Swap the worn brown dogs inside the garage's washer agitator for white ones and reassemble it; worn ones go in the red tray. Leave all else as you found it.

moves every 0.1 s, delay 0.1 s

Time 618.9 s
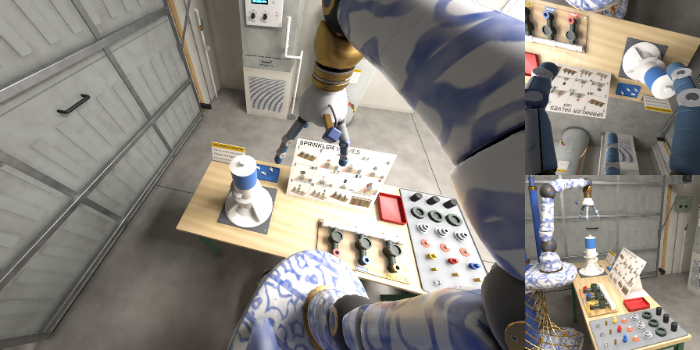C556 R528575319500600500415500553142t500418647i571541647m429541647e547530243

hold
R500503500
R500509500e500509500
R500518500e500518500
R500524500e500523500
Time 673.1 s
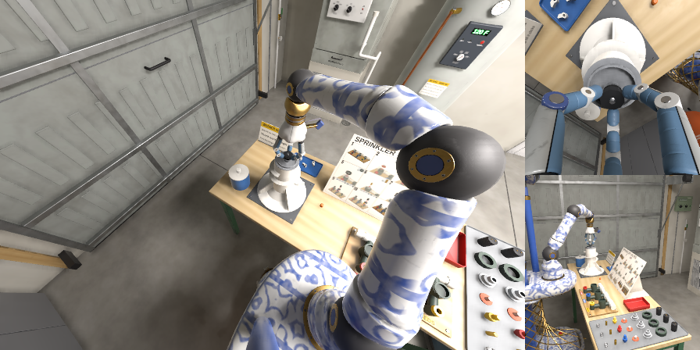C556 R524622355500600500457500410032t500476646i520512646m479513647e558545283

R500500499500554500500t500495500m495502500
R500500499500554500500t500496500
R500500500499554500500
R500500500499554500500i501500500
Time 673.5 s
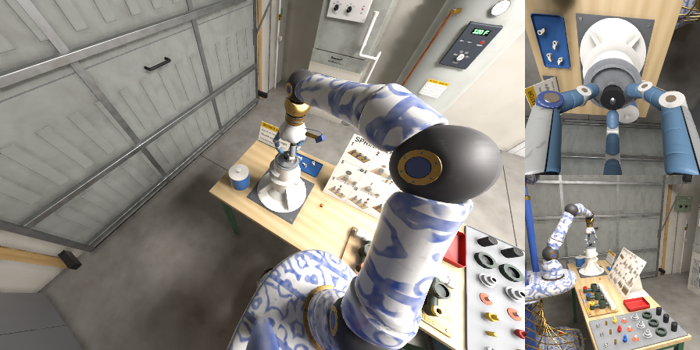C556 R524622355500600500407500464042t500471646i525515646m475515646e554543281

R500500500500555500500i501500501
R500500500500554500500
R500499500500553500500
R500499500500554500500
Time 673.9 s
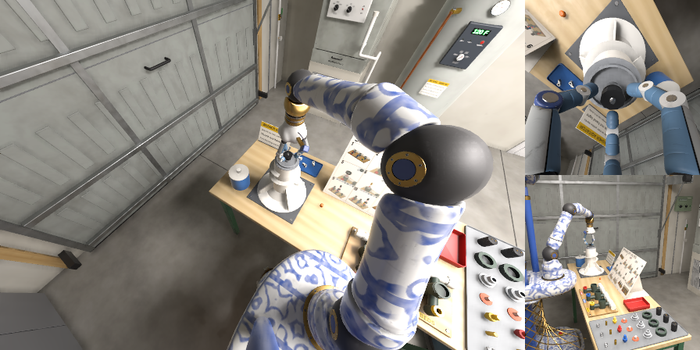C556 R524622355500600500405500532043t500470646i526515647m474515646e551543280

R500500499500555500500
R500500499500554500500
R500500500500554500500
R500500500500554500500
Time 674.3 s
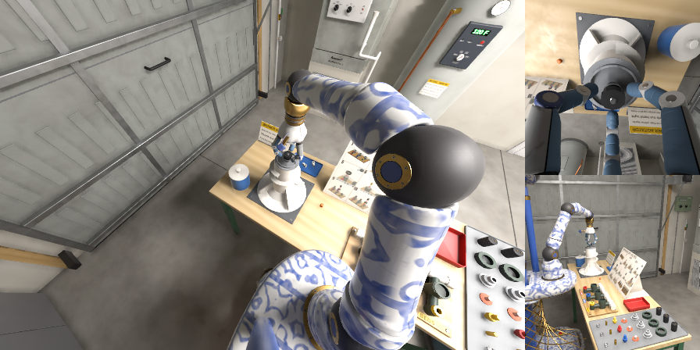C556 R524622355500600500455500589043t500470646i526515647m474515646e547542279

R500500500500554500500
R500500500500554500500
R500500500500554500500
R501500500500554500500
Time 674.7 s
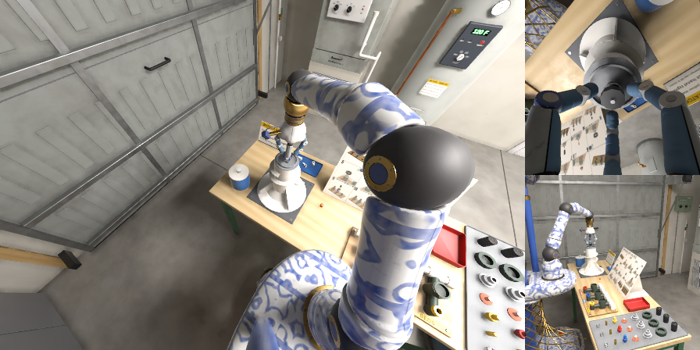C556 R524622355500600500530500595043t500470646i526515647m474515646e544542279

R500499500500554500500
R500499500500554500500
R500500499500553500500
R500500499501554500500
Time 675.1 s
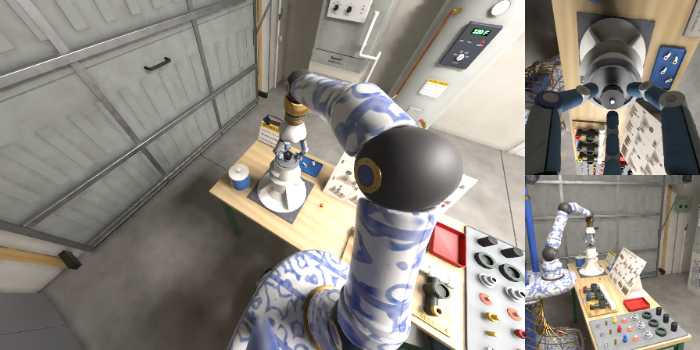C556 R524621355500600500592500538043t500470646i526515647m474515646e540542278

R500500500501554500500
R500500500500554500500
R500500500500554500500t500502500i497498500m502499500
R500499500500554499500t500508500i492496500m507496500
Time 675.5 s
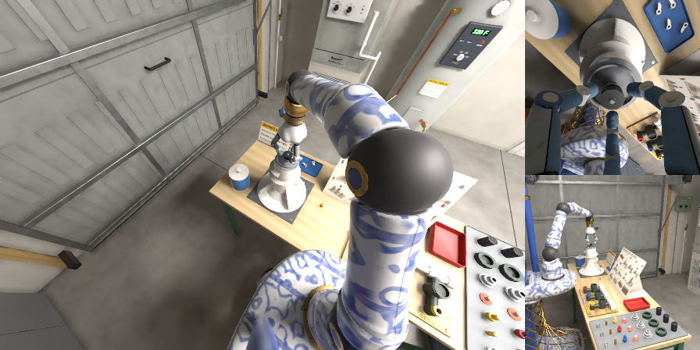C556 R524622355500600500596500471043t500470646i526515647m474515646e538542277

R500499500500551500500t500511500i489494500m510494500
R500500500500535500500t500511500i490494500m510494500
R500500500500518500500t500501499i497498498m502499499
Rt500505497i491495495m506495496
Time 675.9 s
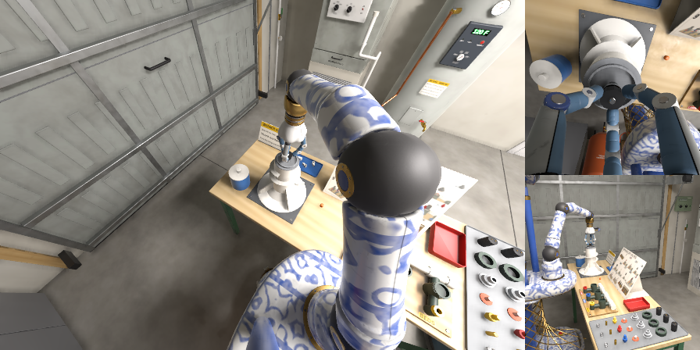C556 R524621355500600500557500418028t500478647i520511648m481512647e535542277

R500501500500498500500t500510494i485492491m512492492
R500500500500478500500t500512495i483491491m514490492
R500499500500458500500t500511495
R500499500500446500500i485491492
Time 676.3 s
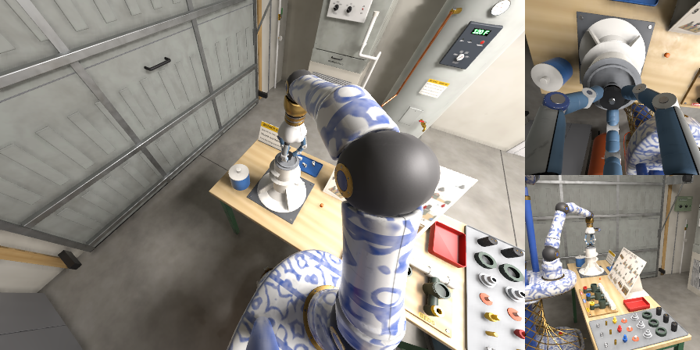C556 R524622355500600500562500421027t500478646i518511646m481511646e535542277

R500499500500444500500m514492493
R500499499500444500500i486490492
R500499499500444500500
R500499499500444500500
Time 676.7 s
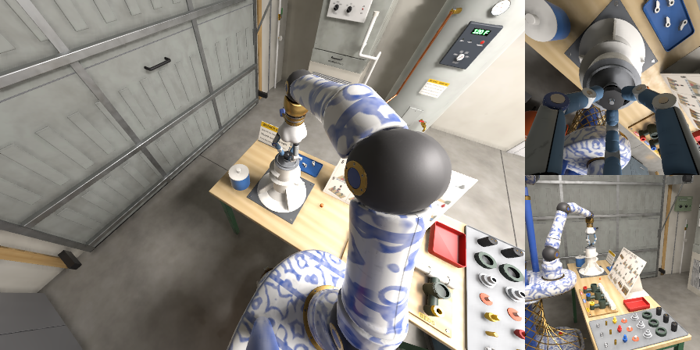C556 R524622355500600500599500488027t500478646i518511646m481511646e539542277

R500499499500444500500
R500499499500444500500
R500499499500444500500
R500499499499444500500
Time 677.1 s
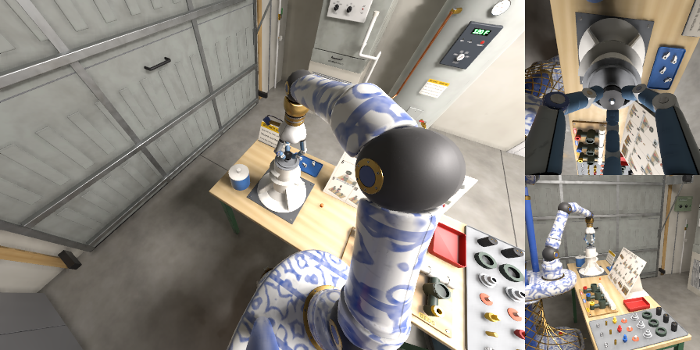C556 R524622355500600501578500563027t500478646i518511646m482511646e542542278

R501499499499444500500
R501499499500444500500
R501498499500444500500
R501498499500444500500
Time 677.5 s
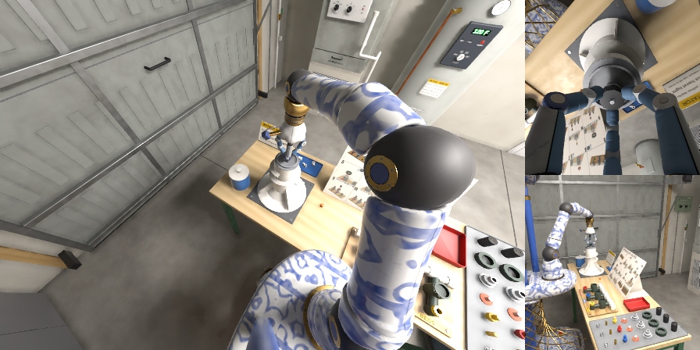C556 R524622355500600500499500600027t500479646i518511646m482511646e546542279

R501499500500444500500
R501498500500444500500
R501498500500444500500
R501499500500444500500
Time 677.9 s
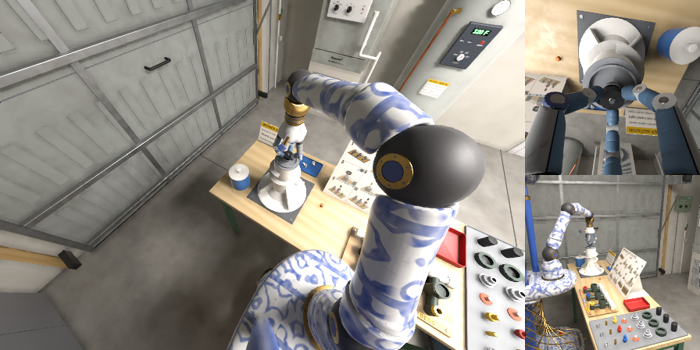C556 R524621355500600500427500569027t500478646i518511646m482511646e550542280

R501500500500444500500i486490492m513491493
R501500500500443500500
R501499500500444500500
R500499500500444500500
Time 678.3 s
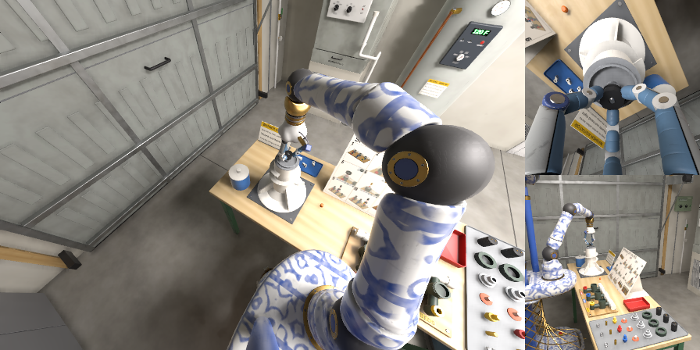C556 R524621355500600500400500495027t500478646i518511646m482511646e554543281

R500499500501445500500
R501500500501444500500
R501500500500444500500m512490493
R501500500500444500500
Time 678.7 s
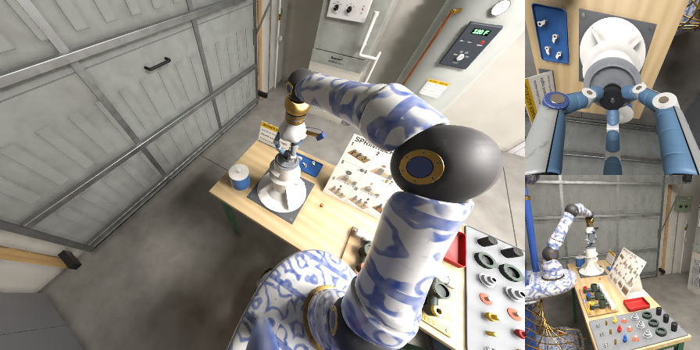C556 R524621355500600500434500425027t500478646i518510646m482511646e558545283

R500499500500448500500
R500498500501467500500
R500497500500487500500
hold
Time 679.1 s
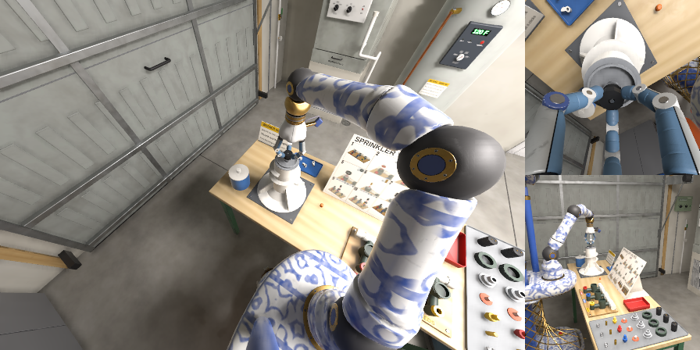C556 R524621355500600500488500401027t500478646i518510646m481510646e561546283

R500499500500500500500t500509496i490492494m510492494
Rt500507497i492493496m508494496
hold
R501498501t500507498i493494497m507494497
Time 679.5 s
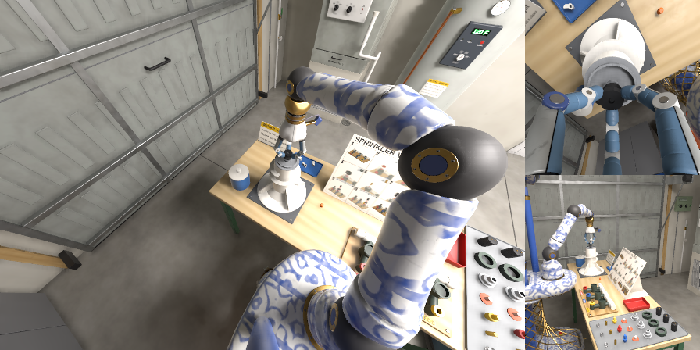C556 R524620355500600500489500401027t500478646i518510646m481510645e561546283

R501491500500501500500t500505498i494495497m505495497
R503483499500502500500i495495497
R511478494500507500500m505495498
R522479488500513500500t500504499i497497499m502497499
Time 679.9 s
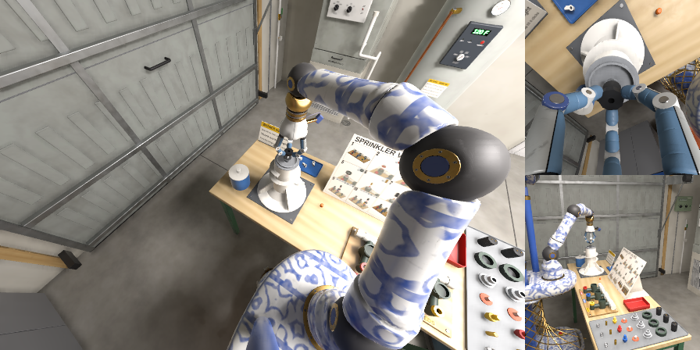C556 R525616355500600500486500401028t500477646i519510646m481510645e561544281

R534487482500517500500m502498499
R541498480500519500500i498498499
R542511479500520500500m502498499
R539521480499520500500t500505498
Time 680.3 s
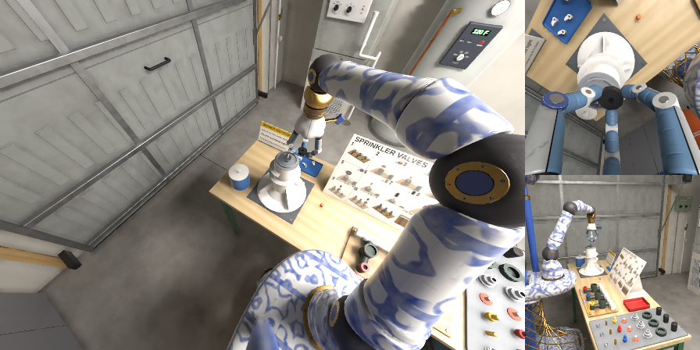C556 R539612348500600501462501407029t500476647i519510646m480510646e563538269

R536529482499520500500i497497499m503497499
R534534484499520500500i496496498
R531537485500520499500t500505498m504497498
R528538486500519499500
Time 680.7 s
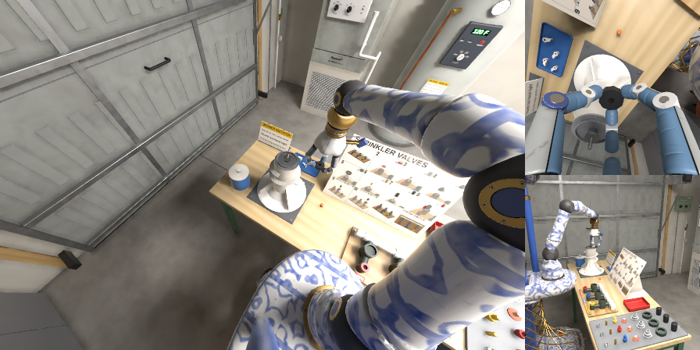C556 R554625340499600500437500422029t500477646i519510646m480510646e565536264

R527540487500520500500
R527541488500520500500
R526542488500520500500
R525542488500520500500
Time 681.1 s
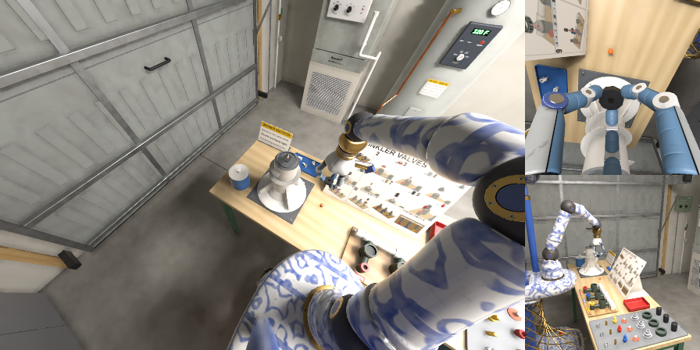C556 R565642335499600500418500443028t500477646i519510646m481510646e569538266

R525541488500520499500
R526541488500520499500
R526541488500519500500
R526541487500520500500
